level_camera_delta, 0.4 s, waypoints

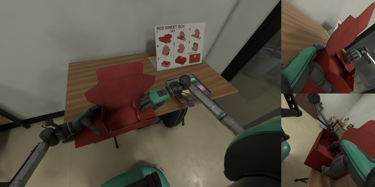R 68 494 297, -37 92 -11, -87 -38 -31, 54, tips 15 21 124, 21 89 125, 4 90 125, -13 88 121, -28 87 109. L -144 497 247, 99 10 -4, -4 -2 -100, 96, tips 15 28 114, 21 -122 114, 4 -123 115, -13 -123 111, -29 -121 88. Base. Head -20 41. Camera 1246, 4 77 63, 100 -6 0

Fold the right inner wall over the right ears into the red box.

R498509505509499476491t500505499i500494500m500497500r500499500l500497500 L502509498496501494500t500500500i501502500m500501500r500500500l496498497 B500500500
